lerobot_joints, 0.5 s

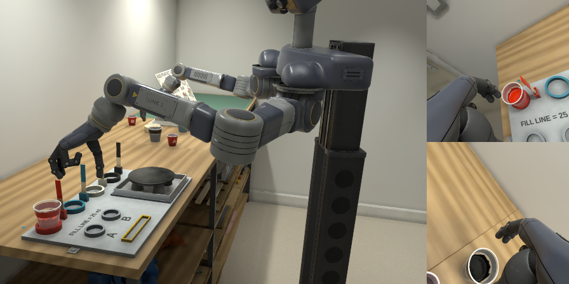R joints 77 80 -73 56 93 -66 -35, 522 -566 110, 0 0 -100, 99 16 0, 84, tips 15 -2 125, 23 96 126, 6 96 125, -9 40 66, -21 39 59. L joints 51 90 -80 82 69 -68 35, 614 272 172, 0 -1 -100, -100 -3 0, 76, tips 15 -1 125, 24 -92 126, 6 -92 126, -10 -41 66, -21 -39 60. Torso joints 571. Base. Camera 331 1188 538, -4 -96 -29, -100 3 4
{"right_j1.pos": 76.7, "right_j2.pos": 79.6, "right_j3.pos": -73.5, "right_j4.pos": 56.4, "right_j5.pos": 92.7, "right_j6.pos": -66.4, "right_j7.pos": -35.4, "right_grip.pos": 87, "right_thumb_x.pos": 15.4, "right_thumb_y.pos": -2.4, "right_thumb_z.pos": 124.7, "right_index_x.pos": 23.3, "right_index_y.pos": 96.0, "right_index_z.pos": 125.6, "right_middle_x.pos": 5.8, "right_middle_y.pos": 96.3, "right_middle_z.pos": 125.4, "right_ring_x.pos": -9.5, "right_ring_y.pos": 40.0, "right_ring_z.pos": 65.8, "right_little_x.pos": -21.0, "right_little_y.pos": 39.2, "right_little_z.pos": 59.3, "left_j1.pos": 50.9, "left_j2.pos": 90.2, "left_j3.pos": -80.2, "left_j4.pos": 82.0, "left_j5.pos": 68.8, "left_j6.pos": -68.4, "left_j7.pos": 35.0, "left_grip.pos": 79, "left_thumb_x.pos": 14.8, "left_thumb_y.pos": -0.9, "left_thumb_z.pos": 124.7, "left_index_x.pos": 24.3, "left_index_y.pos": -91.9, "left_index_z.pos": 125.5, "left_middle_x.pos": 6.4, "left_middle_y.pos": -92.4, "left_middle_z.pos": 125.5, "left_ring_x.pos": -10.0, "left_ring_y.pos": -40.6, "left_ring_z.pos": 65.8, "left_little_x.pos": -21.5, "left_little_y.pos": -38.6, "left_little_z.pos": 59.8, "t1.pos": 571.3, "forward.pos": 0.0, "left.pos": 0.0, "turn_left.pos": 0.0}

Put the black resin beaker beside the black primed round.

{"right_j1.pos": 76.5, "right_j2.pos": 75.2, "right_j3.pos": -75.2, "right_j4.pos": 54.8, "right_j5.pos": 91.5, "right_j6.pos": -62.7, "right_j7.pos": -38.4, "right_grip.pos": 73, "right_thumb_x.pos": 15.4, "right_thumb_y.pos": 3.2, "right_thumb_z.pos": 124.7, "right_index_x.pos": 23.3, "right_index_y.pos": 88.4, "right_index_z.pos": 125.6, "right_middle_x.pos": 6.5, "right_middle_y.pos": 87.0, "right_middle_z.pos": 125.4, "right_ring_x.pos": -9.5, "right_ring_y.pos": 40.0, "right_ring_z.pos": 65.9, "right_little_x.pos": -20.8, "right_little_y.pos": 39.1, "right_little_z.pos": 59.3, "left_j1.pos": 51.0, "left_j2.pos": 90.1, "left_j3.pos": -80.3, "left_j4.pos": 82.1, "left_j5.pos": 68.6, "left_j6.pos": -68.2, "left_j7.pos": 35.0, "left_grip.pos": 79, "left_thumb_x.pos": 14.6, "left_thumb_y.pos": -1.1, "left_thumb_z.pos": 124.7, "left_index_x.pos": 24.2, "left_index_y.pos": -92.1, "left_index_z.pos": 125.5, "left_middle_x.pos": 6.4, "left_middle_y.pos": -92.6, "left_middle_z.pos": 125.6, "left_ring_x.pos": -10.0, "left_ring_y.pos": -40.8, "left_ring_z.pos": 65.3, "left_little_x.pos": -21.3, "left_little_y.pos": -38.6, "left_little_z.pos": 59.9, "t1.pos": 572.9, "forward.pos": 0.0, "left.pos": 0.0, "turn_left.pos": 0.0}
